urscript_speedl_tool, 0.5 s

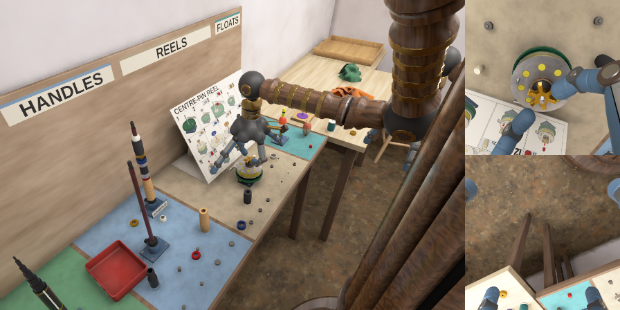R 559 579 760, 0 100 0, -95 0 31, 195, tips 0 -110 179, 109 0 179, 0 109 179, -109 0 179. L 58 663 793, 0 100 0, 54 0 -84, 34, tips 0 27 163, 144 0 160, 0 -26 162, -143 0 160. Base. Camera 764, 0 63 78, 100 0 0

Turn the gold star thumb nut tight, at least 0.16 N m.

speedl(in_tool([0.000, -0.001, 0.000, 0.00, 0.00, 0.00]), a=5) # right
rq_move(0) # right
set_thumb([0.000, 0.000, 0.000]) # right
set_index([0.000, 0.000, 0.000]) # right
set_middle([0.000, 0.000, 0.000]) # right
set_ring([0.000, 0.000, 0.000]) # right
speedl(in_tool([0.000, 0.000, 0.003, -0.01, -0.01, -2.07]), a=5) # left
rq_move(212) # left
set_thumb([0.000, 0.000, 0.000]) # left
set_index([0.000, 0.000, 0.000]) # left
set_middle([0.000, 0.000, 0.000]) # left
set_ring([0.000, 0.000, 0.000]) # left
set_base([0.000, 0.000, 0.000])
